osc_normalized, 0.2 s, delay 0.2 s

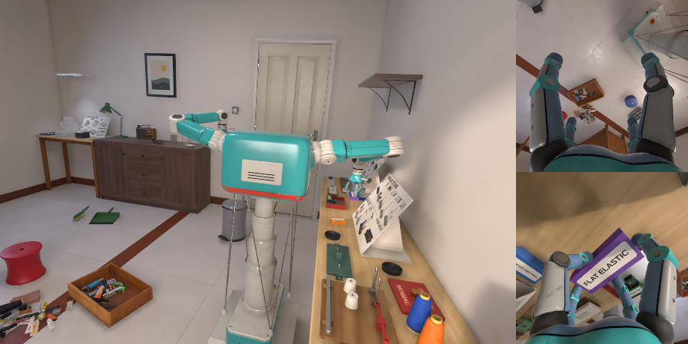R 358 -473 860, 0 0 -100, -2 100 0, 43, tips 0 -26 122, 59 0 123, 0 31 124, -55 0 123. L 349 382 1056, 0 0 -100, 0 -100 0, 126, tips 0 73 123, 73 0 123, 0 -73 123, -73 0 123. Base. Camera -1309 -267 1373, 94 23 -25, 25 -97 5

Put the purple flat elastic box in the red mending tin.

[-0.060, 0.160, -0.053, -0.003, -0.001, -0.007, 0.55, 0.000, 0.000, 0.000, 0.000, 0.000, 0.000, 0.000, 0.000, 0.000, 0.000, 0.000, 0.000, 0.000, 0.000, 0.000, 0.000, 0.000, 0.000, -1.00, 0.000, 0.000, 0.000, 0.000, 0.000, 0.000, 0.000, 0.000, 0.000, 0.000, 0.000, 0.000, 0.000, 0.000, 0.000]
